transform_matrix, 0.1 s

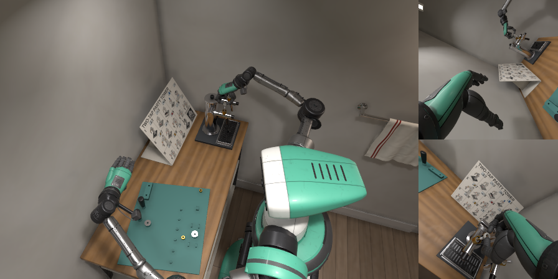R 408 -575 1071, 0 0 -100, 99 16 0, 4, tips 18 32 107, 18 58 108, 6 45 64, -10 43 56, -22 41 52. L 642 29 1161, 42 -50 -76, 14 86 -49, 96, tips 15 12 123, 21 -106 124, 4 -106 125, -13 -107 122, -28 -104 102. Base. Camera 169 502 2084, 18 -62 -76, -95 -30 2
right matrix: -0.165 0.986 0.001 0.408 0.986 0.165 -0.003 -0.575 -0.003 0.001 -1.000 1.071; gripper: 0.004; thumb: 0.018 0.032 0.107; index: 0.018 0.058 0.108; middle: 0.006 0.045 0.064; ring: -0.010 0.043 0.056; little: -0.022 0.041 0.052
left matrix: -0.898 0.139 0.417 0.642 -0.100 0.859 -0.502 0.029 -0.428 -0.492 -0.758 1.161; gripper: 0.096; thumb: 0.015 0.012 0.123; index: 0.021 -0.106 0.124; middle: 0.004 -0.106 0.125; ring: -0.013 -0.107 0.122; little: -0.028 -0.104 0.102
base: 0.000 0.000 0.000

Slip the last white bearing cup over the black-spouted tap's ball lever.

right matrix: -0.165 0.986 0.001 0.409 0.986 0.165 -0.003 -0.575 -0.003 0.001 -1.000 1.070; gripper: 0.000; thumb: 0.018 0.036 0.105; index: 0.019 0.053 0.106; middle: 0.007 0.045 0.064; ring: -0.010 0.042 0.057; little: -0.021 0.040 0.052
